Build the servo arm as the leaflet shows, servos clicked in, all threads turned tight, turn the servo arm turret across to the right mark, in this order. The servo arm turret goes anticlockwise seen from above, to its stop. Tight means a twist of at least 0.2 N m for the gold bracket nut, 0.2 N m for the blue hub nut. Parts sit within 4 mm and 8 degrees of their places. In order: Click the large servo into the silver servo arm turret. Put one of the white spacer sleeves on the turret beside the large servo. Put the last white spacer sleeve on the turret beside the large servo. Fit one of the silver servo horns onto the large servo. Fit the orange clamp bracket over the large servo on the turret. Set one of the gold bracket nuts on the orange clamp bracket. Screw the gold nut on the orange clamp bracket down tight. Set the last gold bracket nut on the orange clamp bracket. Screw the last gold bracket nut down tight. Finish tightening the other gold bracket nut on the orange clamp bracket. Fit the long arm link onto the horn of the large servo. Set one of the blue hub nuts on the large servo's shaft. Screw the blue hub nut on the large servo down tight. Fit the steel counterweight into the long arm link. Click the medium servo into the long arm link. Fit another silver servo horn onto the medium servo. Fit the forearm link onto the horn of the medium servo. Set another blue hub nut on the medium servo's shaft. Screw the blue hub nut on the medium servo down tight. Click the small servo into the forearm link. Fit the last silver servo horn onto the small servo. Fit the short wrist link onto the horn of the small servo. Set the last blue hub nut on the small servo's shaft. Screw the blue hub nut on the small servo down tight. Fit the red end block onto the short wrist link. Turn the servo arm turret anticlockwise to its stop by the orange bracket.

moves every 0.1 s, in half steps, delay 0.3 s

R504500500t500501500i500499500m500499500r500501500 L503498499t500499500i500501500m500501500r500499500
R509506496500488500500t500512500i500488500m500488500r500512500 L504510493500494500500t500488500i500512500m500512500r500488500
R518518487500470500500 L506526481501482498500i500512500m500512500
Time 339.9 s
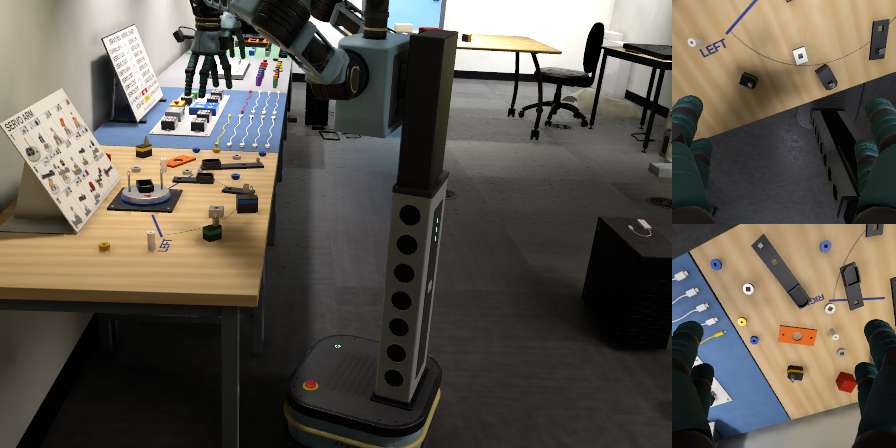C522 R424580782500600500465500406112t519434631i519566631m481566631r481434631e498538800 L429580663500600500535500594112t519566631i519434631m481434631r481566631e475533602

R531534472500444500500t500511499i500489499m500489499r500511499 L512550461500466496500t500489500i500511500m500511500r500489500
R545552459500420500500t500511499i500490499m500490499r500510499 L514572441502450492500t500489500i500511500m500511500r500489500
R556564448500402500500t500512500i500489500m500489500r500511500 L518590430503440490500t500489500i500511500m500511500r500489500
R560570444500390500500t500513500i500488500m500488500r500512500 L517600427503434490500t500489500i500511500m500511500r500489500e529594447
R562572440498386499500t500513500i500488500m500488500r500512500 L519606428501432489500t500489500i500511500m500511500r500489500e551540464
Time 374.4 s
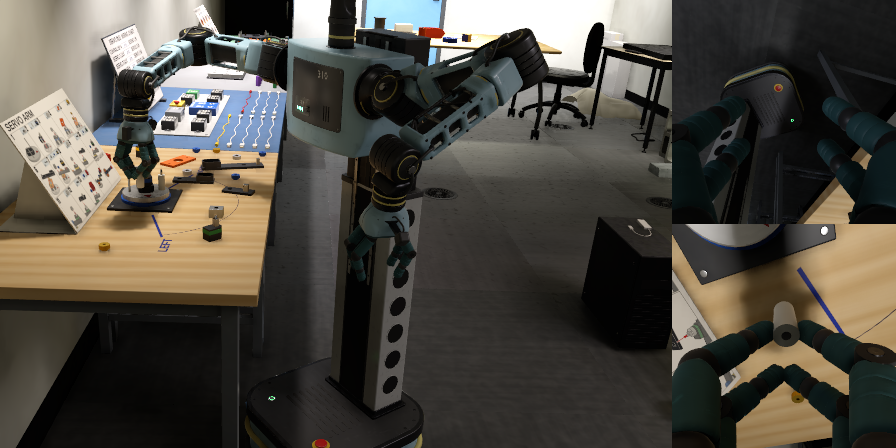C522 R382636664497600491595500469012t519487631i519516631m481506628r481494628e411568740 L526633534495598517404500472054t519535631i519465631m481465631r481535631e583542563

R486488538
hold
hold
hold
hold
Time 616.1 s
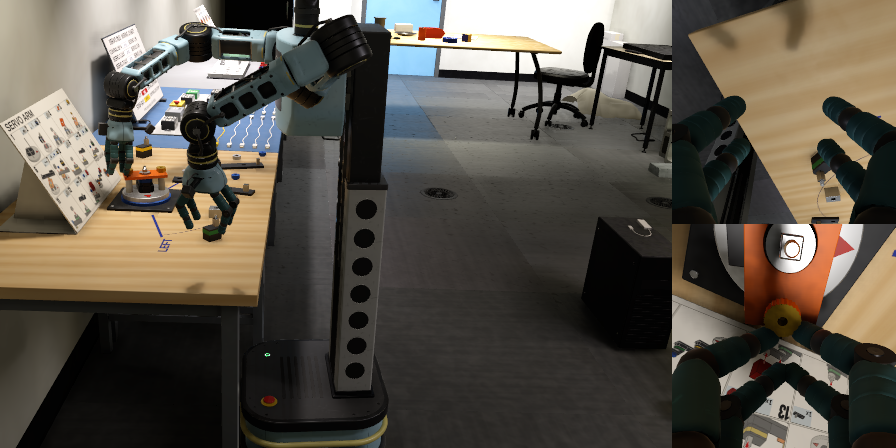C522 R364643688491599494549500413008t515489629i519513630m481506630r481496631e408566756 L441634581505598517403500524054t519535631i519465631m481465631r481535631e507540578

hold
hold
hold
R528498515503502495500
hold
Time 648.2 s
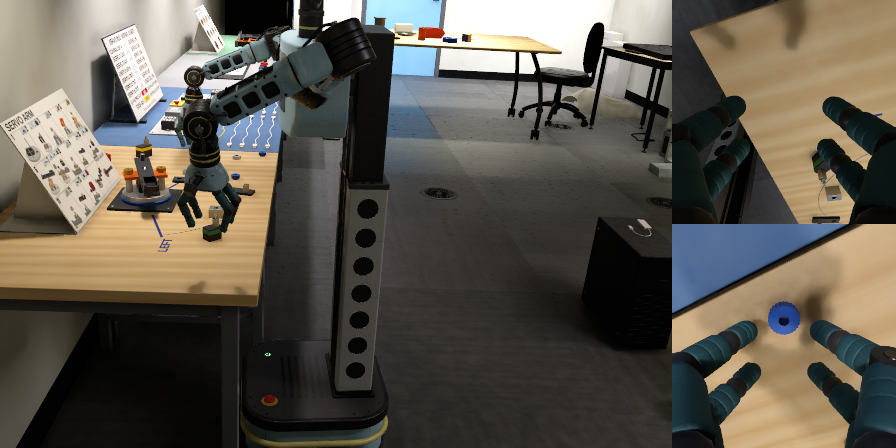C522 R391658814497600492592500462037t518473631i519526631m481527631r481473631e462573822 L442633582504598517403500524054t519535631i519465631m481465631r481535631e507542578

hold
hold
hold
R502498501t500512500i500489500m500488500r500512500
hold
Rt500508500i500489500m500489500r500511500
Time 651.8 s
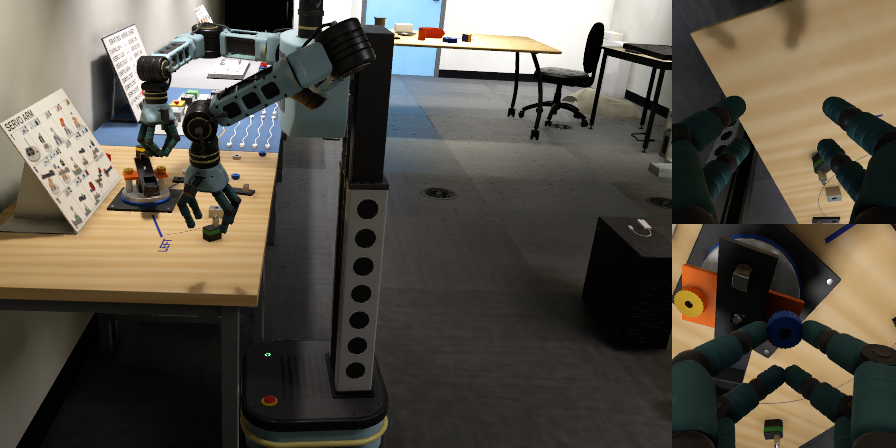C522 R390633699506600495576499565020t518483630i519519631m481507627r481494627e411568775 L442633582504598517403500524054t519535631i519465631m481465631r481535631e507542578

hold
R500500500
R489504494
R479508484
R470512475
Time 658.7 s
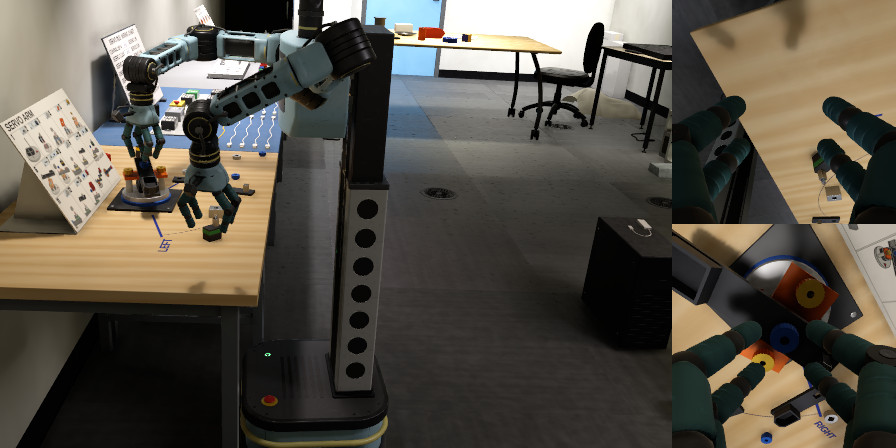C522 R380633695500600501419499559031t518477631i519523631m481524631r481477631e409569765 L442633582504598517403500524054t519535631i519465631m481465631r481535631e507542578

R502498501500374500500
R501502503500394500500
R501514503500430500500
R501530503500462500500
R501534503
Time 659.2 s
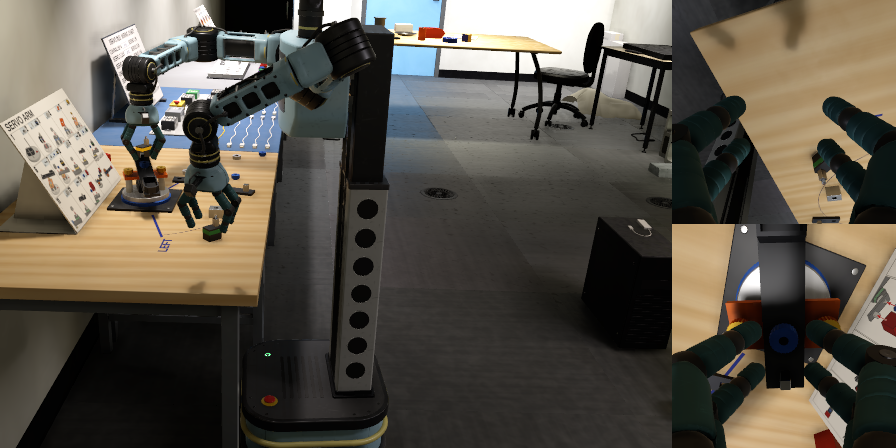C522 R380633695500600501409500458031t518477631i519523631m481524631r481477631e409569765 L442633582504598517403500524054t519535631i519465631m481465631r481535631e507542578

R503528504
R504516502
hold
hold
hold
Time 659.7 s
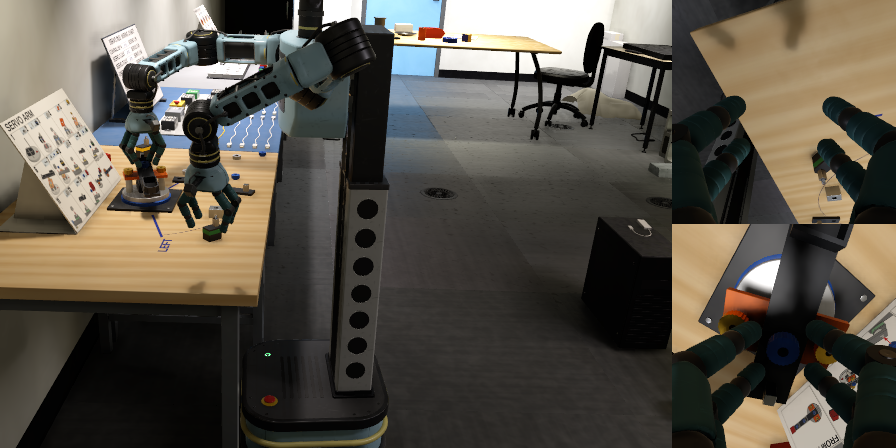C522 R380638695500600501422500438031t518477631i519523631m481524631r481477631e409572765 L442633582504598517403500524054t519535631i519465631m481465631r481535631e507542578

hold
hold
R501500503
hold
R502500505
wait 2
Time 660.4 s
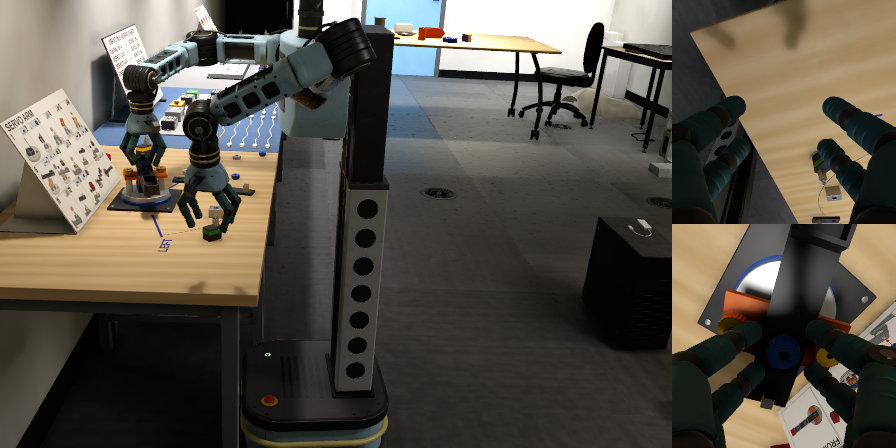C522 R380639695500600501422500438031t518477631i519523631m481524631r481477631e409572765 L442633582504598517403500524054t519535631i519465631m481465631r481535631e507542578

hold
hold
R502498501t500506500i500495500m500496500r500505500
hold
Rt500506500i500495500m500496500r500505500
R501498503t500506500i500495500m500496500r500505500
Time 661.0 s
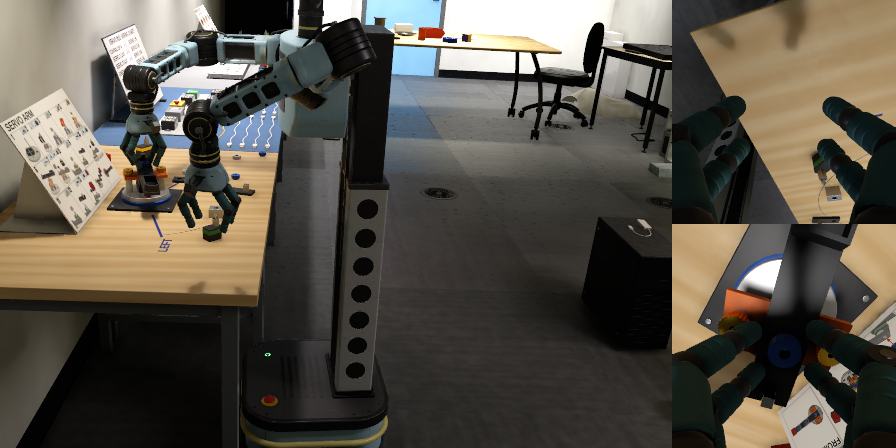C522 R380639695500600501422500438030t518477631i519523631m481524631r481477631e409572765 L442633582504598517403500524054t519535631i519465631m481465631r481535631e507542578

Rt500506500i500495500m500496500r500505500
Rt500506500i500495500m500496500r500505500
Rt500506500i500495500m500496500r500505500
Rt500506500i500495500m500496500r500505500
Rt500506500i500495500m500496500r500505500
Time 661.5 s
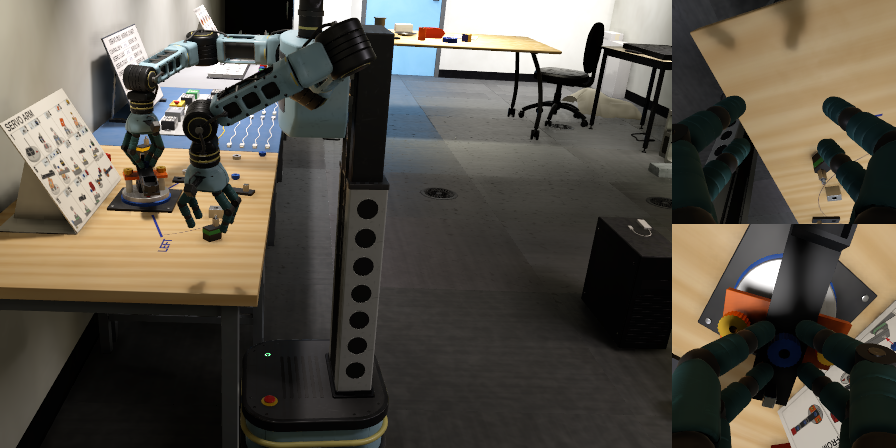C522 R380639695500600501422500438012t518487631i519515631m481517631r481484631e409572765 L442633582504598517403500524054t519535631i519465631m481465631r481535631e507542578

Rt500501499i500495500m500496500r500505500
R502498501498512499500i500495500m500496500r500505500
R501498503498538499500i500495500m500496500r500505500e501494503
R501498503498572499500m500496500
R501500503500606500500m500496500
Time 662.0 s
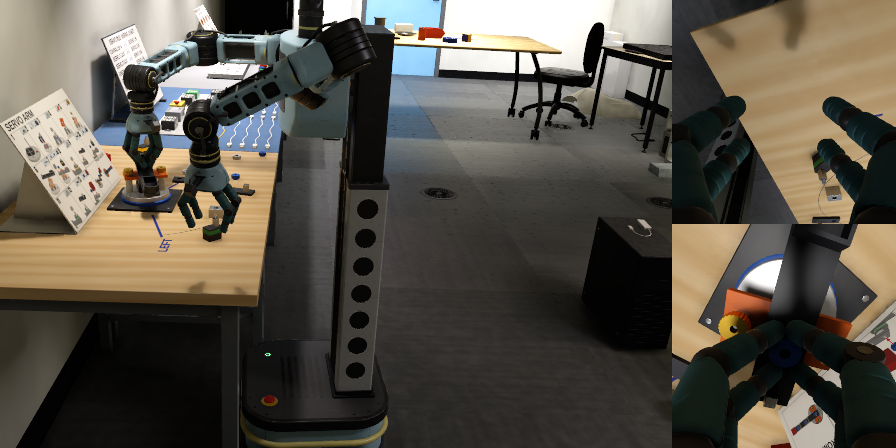C522 R380639695500600501422500438000t518493632i519509631m481512631r481491631e409572765 L442633582504598517403500524054t519535631i519465631m481465631r481535631e507542578

R501500503500628500500m500495500
R501500503500640500500t500504498i500493497m500494497r500507497
R503500504500644500500t500515493i500478487m500479488r500522487
R503500504500646500500t500523486i500467475m500467476r500534475
R504498502499646502500t500524484i500466471m500464471r500537469
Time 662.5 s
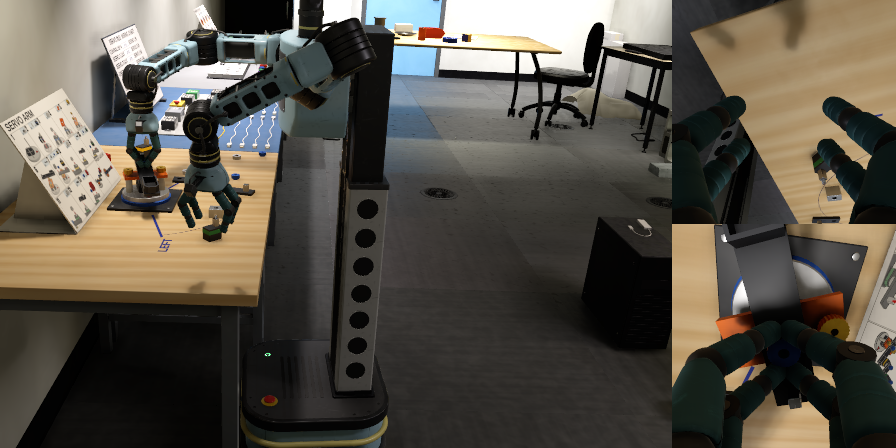C522 R380639695500600500400500494000t518491631i519505631m481508631r481494632e409571765 L442633582504598517403500524054t519535631i519465631m481465631r481535631e507542578

R504498502499646502500m500464472r500536470
R502498501499646502500e499494497
R501498503498646499500
R501498503500646500500
R501498503500646500500m500466473r500534471
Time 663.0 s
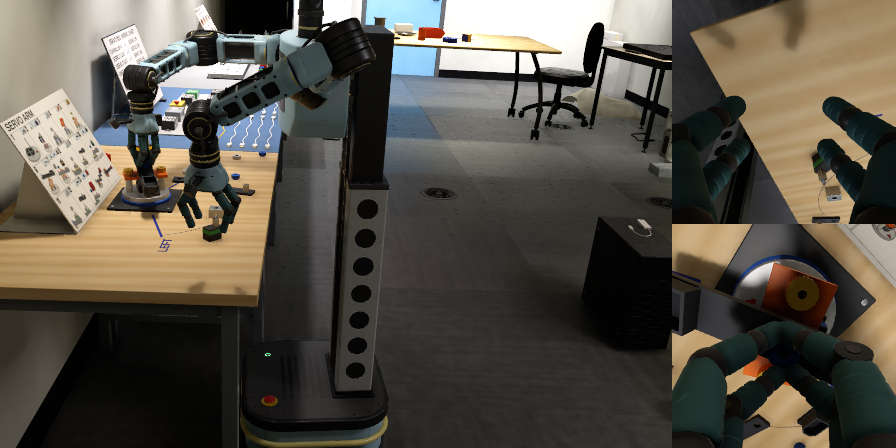C522 R380639695500600500443500582000t518494630i519502630m481506630r481497630e409572766 L442633582504598517403500524054t519535631i519465631m481465631r481535631e507542578

R501498503500646500500i500467472
R501498503500646500500
R503498504500646500500
R503500504500646500500i500466471
R503500504500646500500
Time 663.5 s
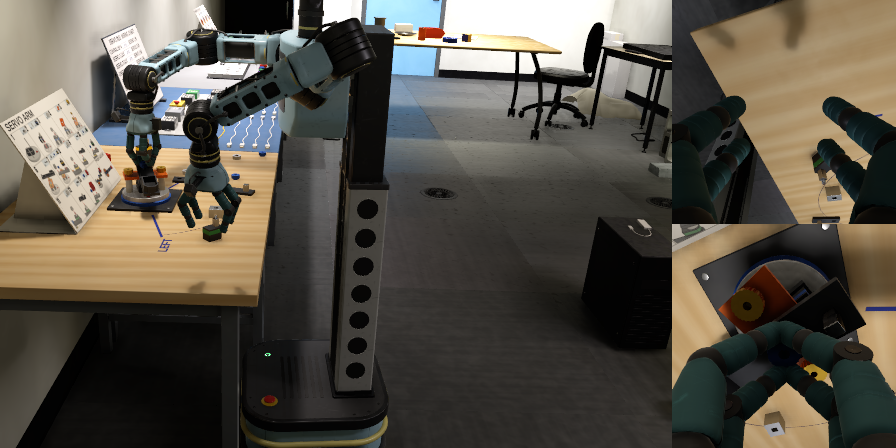C522 R380639695500600500541500591000t518494629i519501630m481506630r481498630e409571766 L442633582504598517403500524054t519535631i519465631m481465631r481535631e507542578

R501500503498646499500e500494500
R501498503498646499500
R501498503498646499500
R504500502500646500500t500523486
R502500501500646500500r500532473
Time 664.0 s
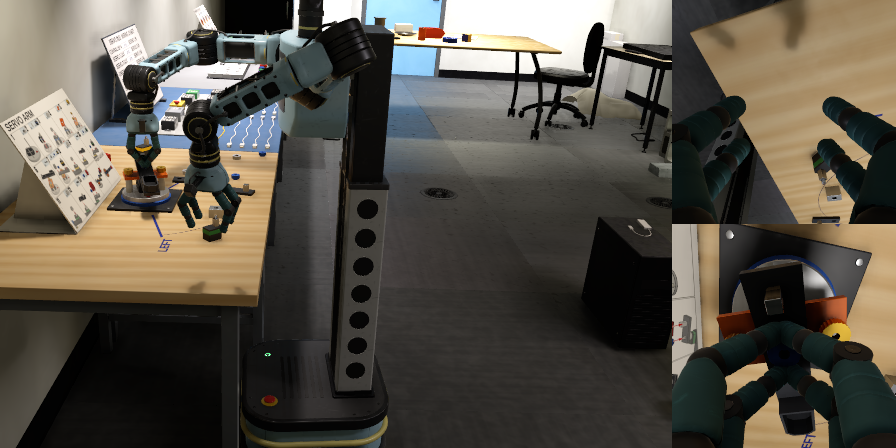C522 R380639695500600500599500512000t518495629i519501630m481506630r481499630e409572766 L442633582504598517403500524054t519535631i519465631m481465631r481535631e507542578

R502500501500646500500
R502500501498646499500
R501500503498638499500m500464471
R501500503498620499500
R501500503500592500500
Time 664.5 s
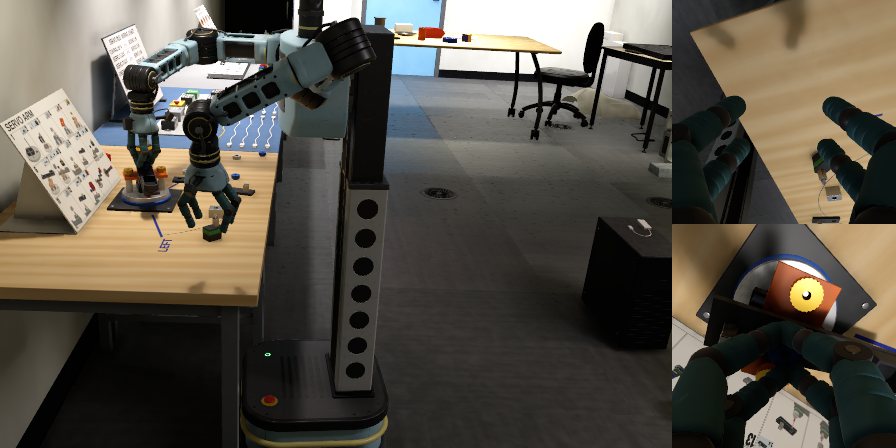C522 R380639695500600500561500421000t518495629i519501630m481507631r481500629e409571766 L442633582504598517403500524054t519535631i519465631m481465631r481535631e507542578

R502500501500556500500
hold
hold
hold
hold
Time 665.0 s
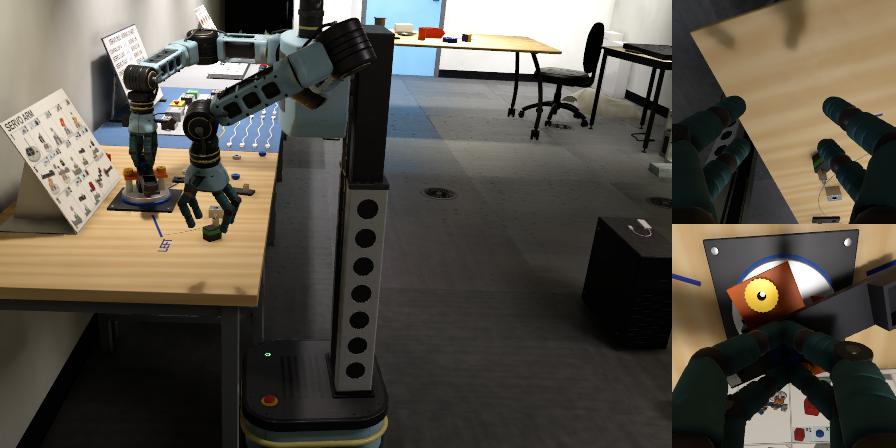C522 R380639695500600500496500400000t518496628i519502630m481508631r481499629e409571766 L442633582504598517403500524054t519535631i519465631m481465631r481535631e507542578

hold
R501498503t500517489i500469474m500466475r500529477
Rt500506497i500485489m500481489r500512491
R502494501t500493502i500504498m500500498r500493500
R502492501500496500500t500488504i500511500m500506500r500487502
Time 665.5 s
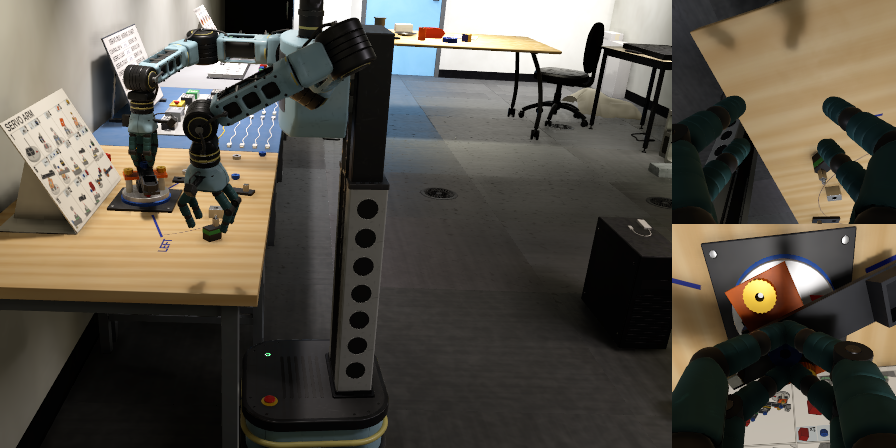C522 R380639695500600500494500400000t518497628i519503631m481508631r481499629e409571766 L442633582504598517403500524054t519535631i519465631m481465631r481535631e507542578

R501492503500472500500r500489502
R503494504500442500500t500493502i500510502
R503496504500406500500t500498501i500504501
R502498501500380500500i500501500
R502500501500364500500
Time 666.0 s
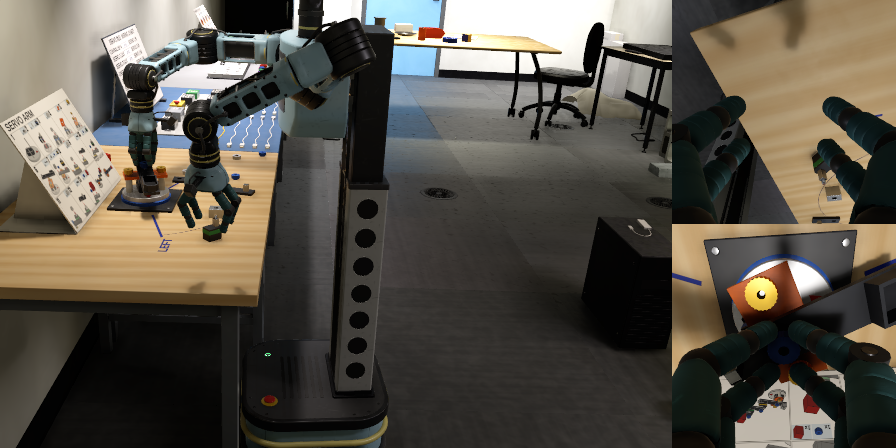C522 R380638695500600500502500400009t518487631i519512631m481513631r481488631e409571766 L442633582504598517403500524054t519535631i519465631m481465631r481535631e507542578

R502500501500358500500e499496497
R501498503500354500500
R501498503499354502500
R501498503499354502500
R504500502499354502500
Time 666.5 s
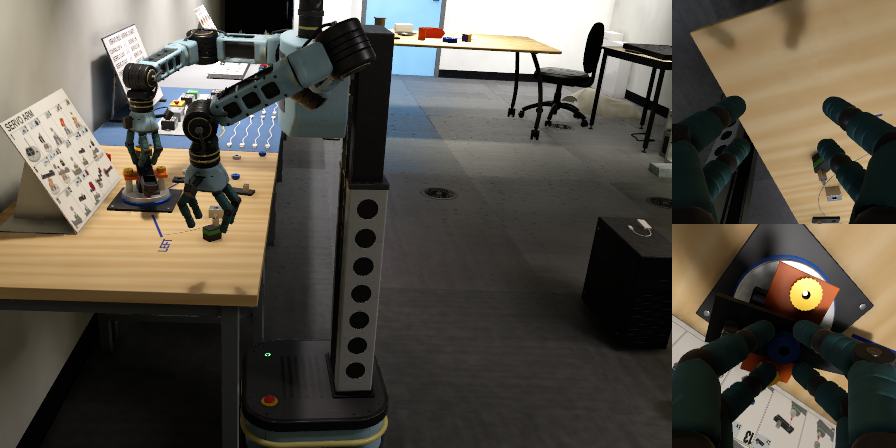C522 R380638695500600500570500429012t518486632i519514631m481514631r481486631e409571766 L442633582504598517403500524054t519535631i519465631m481465631r481535631e507542578

R504500502502354501500
R504500502502354501500
R501498503500354500500
R501498503499354502500
R501498503499354502500
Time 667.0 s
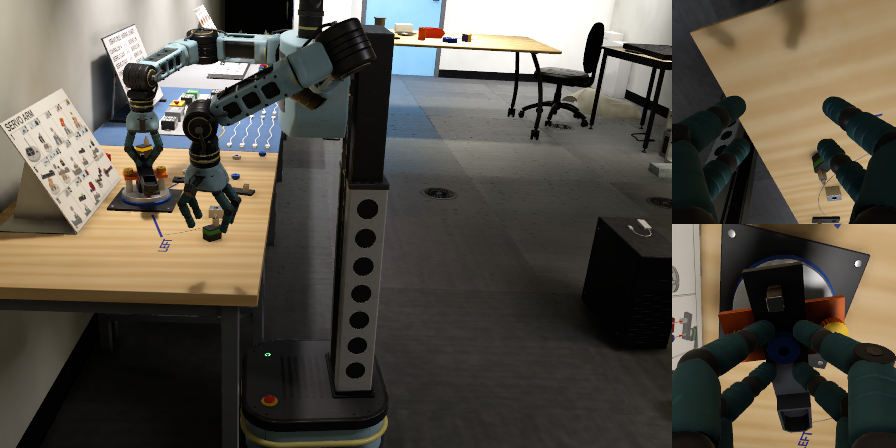C522 R380638695500600500594500534012t518486632i519514631m481514631r481486631e409571766 L442633582504598517403500524054t519535631i519465631m481465631r481535631e507542578

R502498501499354502500
R502500501500354500500
R502500501500354500500
R501500503500354500500
R503498504500354500500e500494500
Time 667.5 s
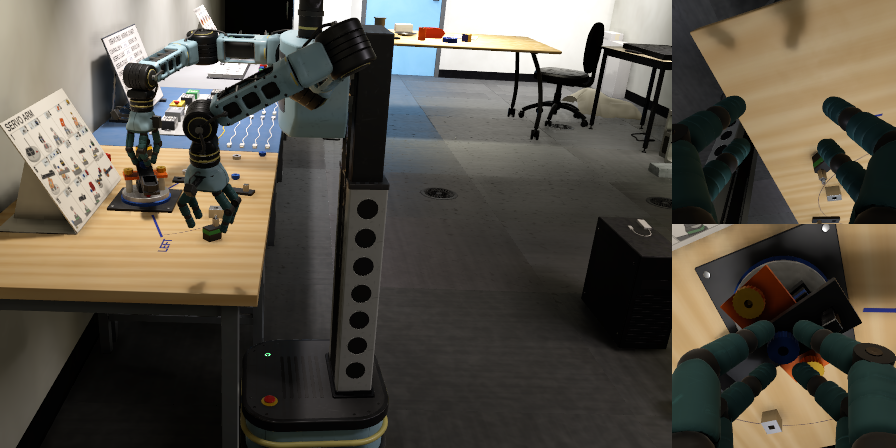C522 R380638695500600500519500598012t518486632i519514631m481514631r481486631e409571766 L442633582504598517403500524054t519535631i519465631m481465631r481535631e507542578

R503498504500354500500
R504498502499354502500
R502498501499354502500
R501500503500354500500
R501500503500354500500
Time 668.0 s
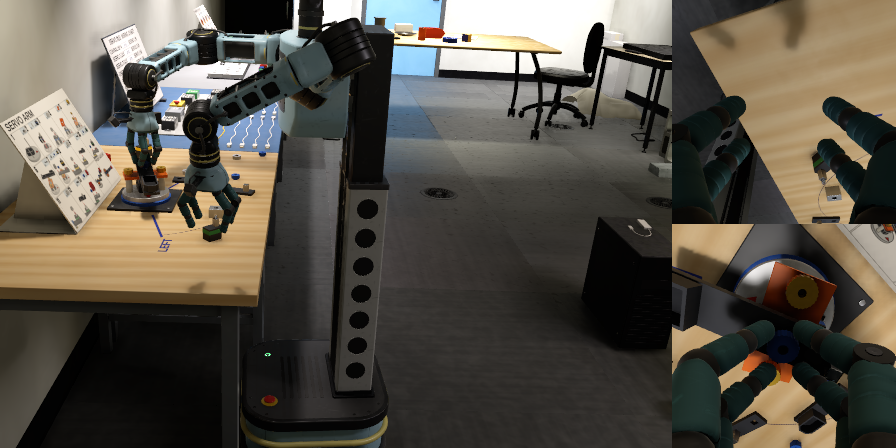C522 R380638695500600500426500567012t518486632i519514631m481514631r481486631e409571766 L442633582504598517403500524054t519535631i519465631m481465631r481535631e507542578

R501500503500356500500
R502498501500372500500
R502500501500394500500
R502504501500432500500
R501508503500464500500
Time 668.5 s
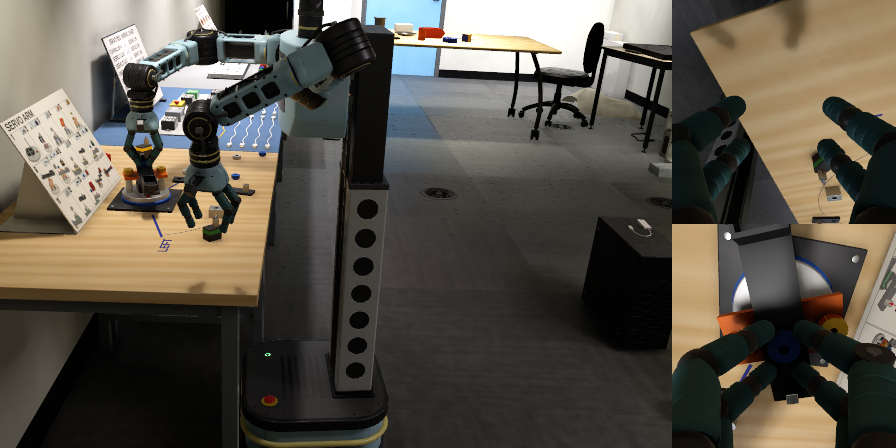C522 R380638695500600500404500471012t518486632i519514631m481514631r481486631e409571766 L442633582504598517403500524054t519535631i519465631m481465631r481535631e507542578

hold
R503504504
hold
hold
hold
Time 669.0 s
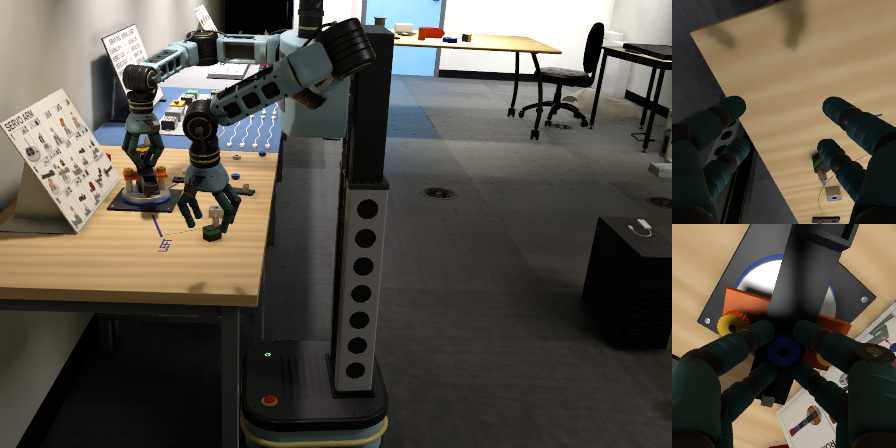C522 R380639695500600500423500437012t518486632i519514631m481514631r481486631e409572766 L442633582504598517403500524054t519535631i519465631m481465631r481535631e507542578

Rt500505499i500497500m500497500r500503500
R502498501t500506499i500496500m500495500r500505500
Rt500506500i500496500m500495500
Rt500504500i500496500m500495500r500505500
Rt500505500i500496500m500495500r500505500
Rt500500499i500496500m500495500r500505500
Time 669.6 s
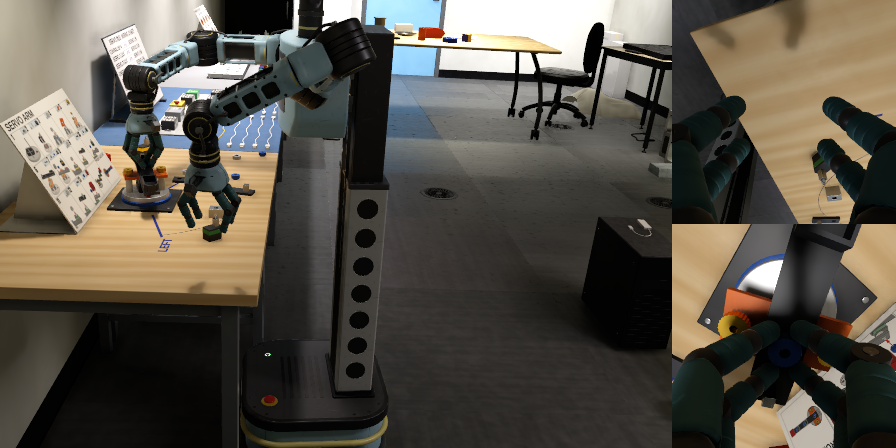C522 R380639695500600500422500437005t518491631i519512631m481511631r481489631e409572766 L442633582504598517403500524054t519535631i519465631m481465631r481535631e507542578

Rt500499500i500496500
Rt500505498i500495498m500494497r500505497
Rt500516493i500481489m500479488r500520488
Rt500524485i500469477m500467475r500533476
R501498503500502500500t500526483i500465472m500463470r500536471
R501498503500522500500
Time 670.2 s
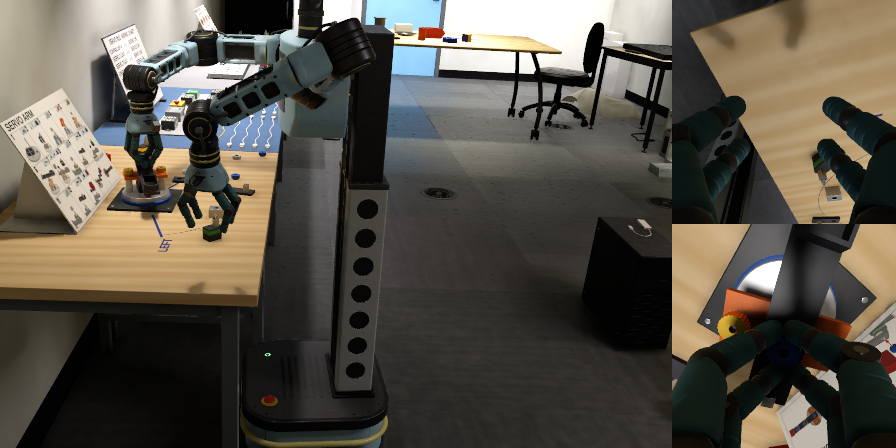C522 R380639695500600500422500437000t519493631i519507631m481507632r481493631e409572766 L442633582504598517403500524054t519535631i519465631m481465631r481535631e507542578

R502498501500550500500
R502498501500586500500
R502498501499616502500t499519488i500471479m500471478r500529478
R501498503499634502500t499521486i500468475m500468474r500532474e500496500
R501498503499642502500t499521485i500466473m500466472r500534472
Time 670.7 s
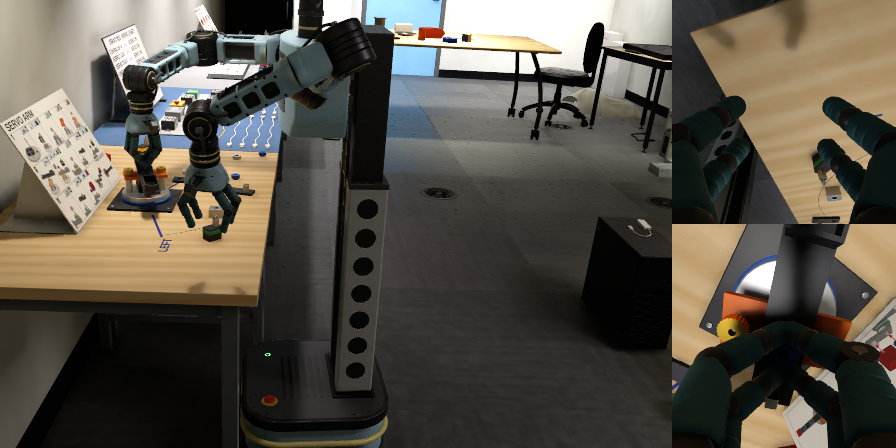C522 R380639695500600500416500445000t519498629i519504629m481503629r481497629e409572766 L442633582504598517403500524054t519535631i519465631m481465631r481535631e507542578

R501498503500644500500r500533473
R501500503500646500500
R501500503498646499500
R501500503500646500500
R504498502500646500500e499496497
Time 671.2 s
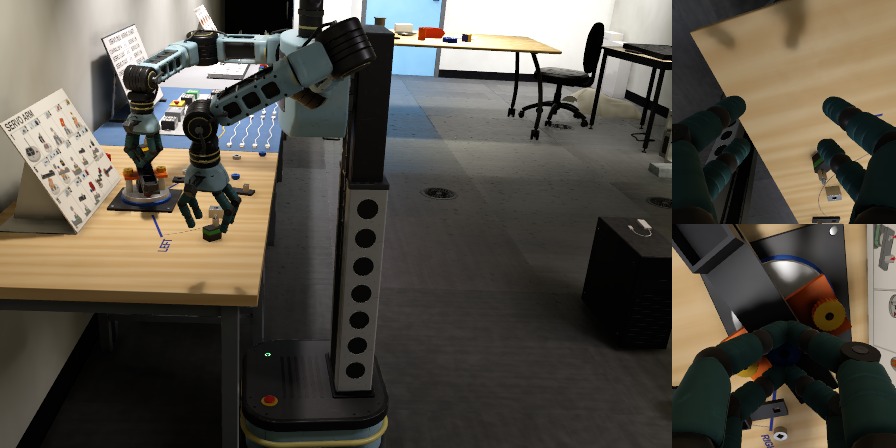C522 R380639695500600500402500521000t519498629i519505630m481504630r481497629e409572766 L442633582504598517403500524054t519535631i519465631m481465631r481535631e507542578

R502500501500646500500
R502500501500646500500
R501498503500646500500
R501498503500646500500
R501500503500646500500
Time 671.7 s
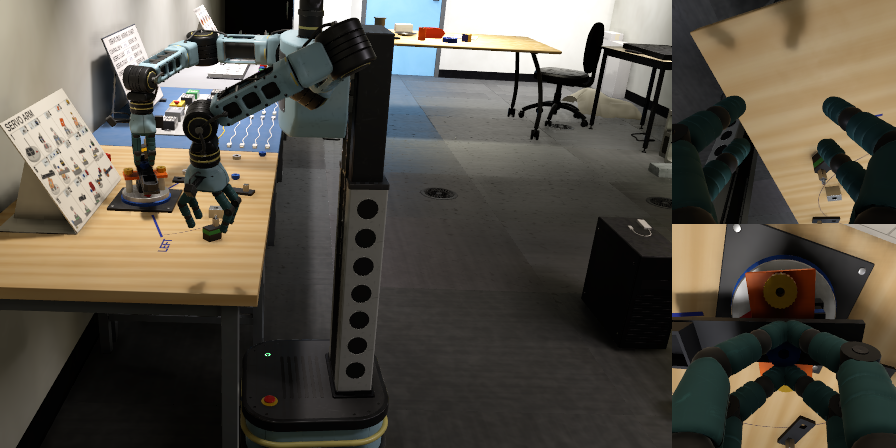C522 R380639695500600500477500597000t519497629i519506631m481504630r481497629e409572765 L442633582504598517403500524054t519535631i519465631m481465631r481535631e507542578

R503500504500646500500
R503500504500646500500r500531475
R503500504500646500500
R503500504500646500500e498496495
R503500504500646500500
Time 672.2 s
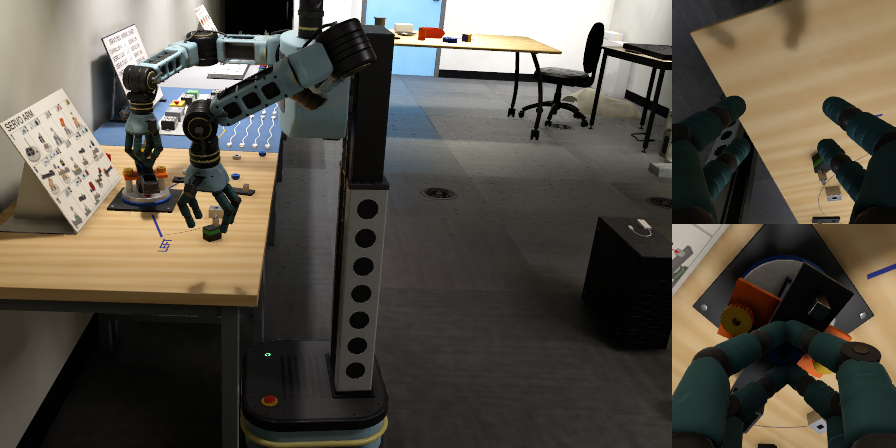C522 R380639695500600500572500570000t519497629i519506631m481505631r481499628e409572765 L442633582504598517403500524054t519535631i519465631m481465631r481535631e507542578

R504500502500646500500m500463470r500529477
R504500502500646500500
R504500502500646500500m500462469
R502500501500646500500
R502500501498646499500
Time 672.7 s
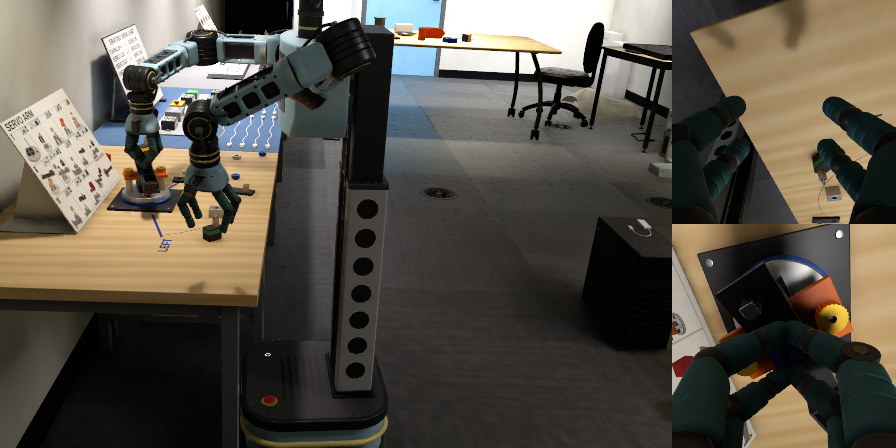C522 R380639695500600500597500474000t519497629i519506631m481507632r481500627e409572766 L442633582504598517403500524054t519535631i519465631m481465631r481535631e507542578

R502498501497632501500
R502498501499612502500
R502500501500576500500
R502500501500542500500
Rt500523485
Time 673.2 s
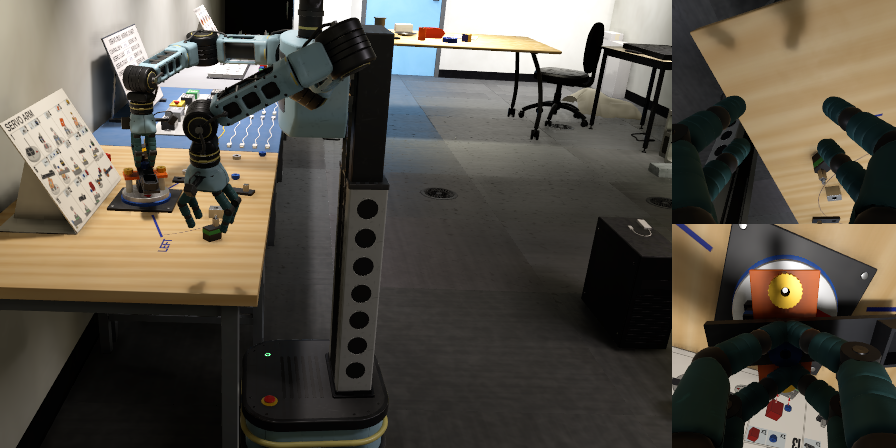C522 R380639695500600500538500407000t519497629i519506631m481507632r481501627e409572766 L442633582504598517403500524054t519535631i519465631m481465631r481535631e507542578

hold
hold
Rt499523485
Rt499521486i500466474m500463471r500526480
R502498501t499512493i500478485m500475483r500514491
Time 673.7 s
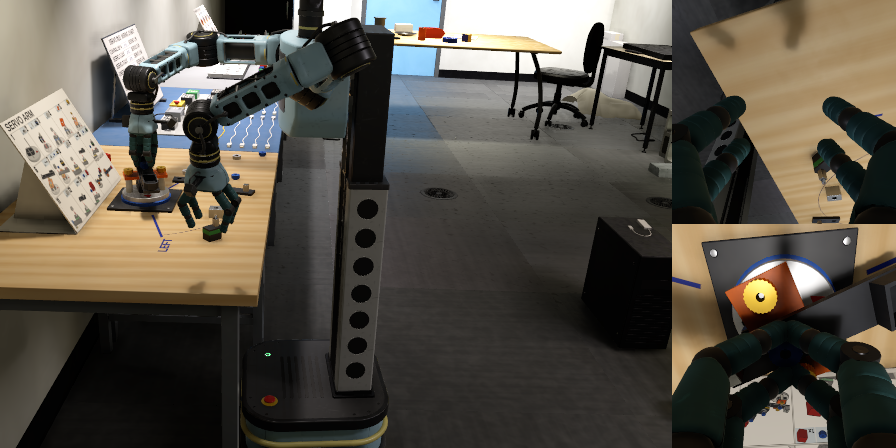C522 R380639695500600500496500400000t519497629i519506631m481508632r481502626e409573766 L442633582504598517403500524054t519535631i519465631m481465631r481535631e507542578

R502496501500490500500t499497500i500497497m500495495r500495501
R502496501500464500500t500489502i500507501m500505499r500484505
R502496501500432500500t500490502i500507501m500504499
R501496503500398500500
R501498503500374500500r500494502e498494495
R501498503500362500500i500502500
R501498503500356500500r500499500
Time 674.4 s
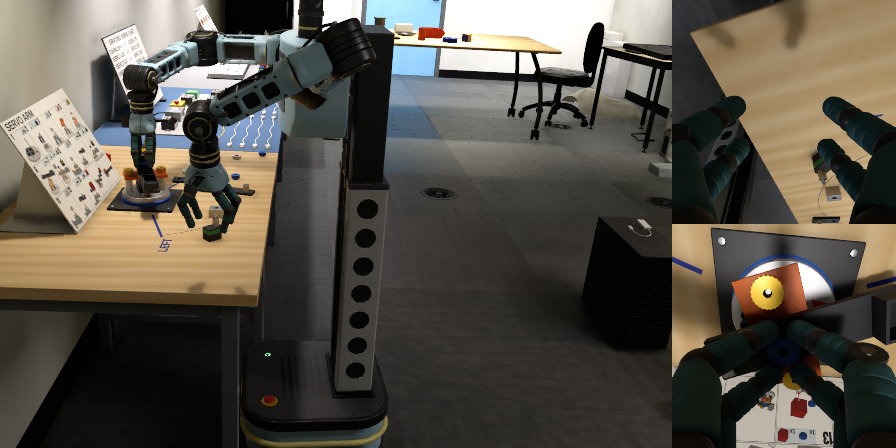C522 R380639695500600500518500402008t519487631i519512631m481513631r481489630e409572766 L442633582504598517403500524054t519535631i519465631m481465631r481535631e507542578

R504498502500356500500
R504498502500354500500
R504500502499354502500
R501500503499354502500
R501500503499354502500
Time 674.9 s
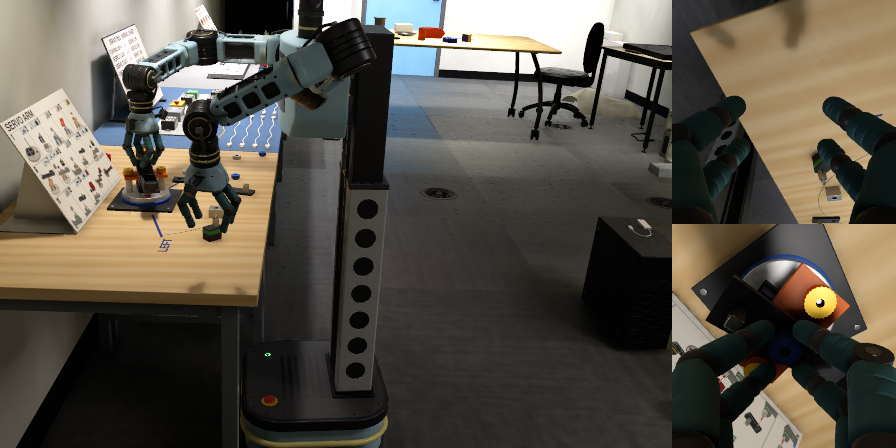C522 R380638695500600500592500460012t519486631i519514631m481514631r481486631e409572765 L442633582504598517403500524054t519535631i519465631m481465631r481535631e507542578

R501498503502354501500
R502498501502354501500
R502498501500354500500
R504500502500354500500
R503500504500354500500
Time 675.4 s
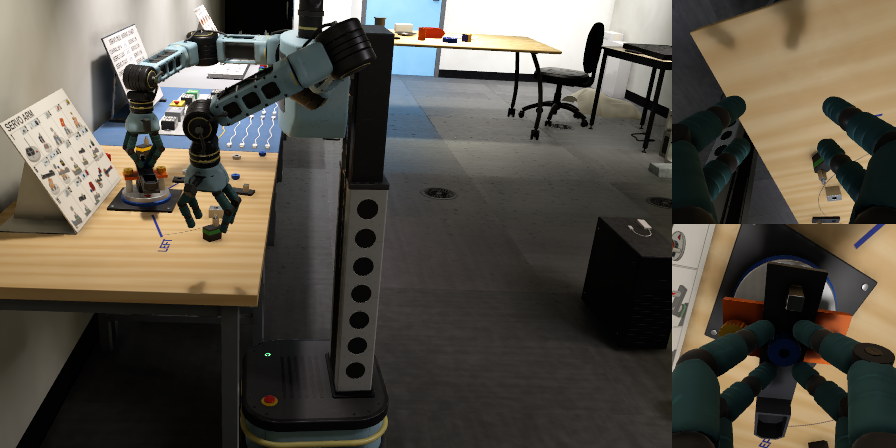C522 R380639695500600500587500549012t519486631i519514631m481514631r481486631e409572766 L442633582504598517403500524054t519535631i519465631m481465631r481535631e507542578

R503500504499354502500e501494503
R501498503499354502500
R501498503499354502500
R502498501500354500500
R502500501500354500500
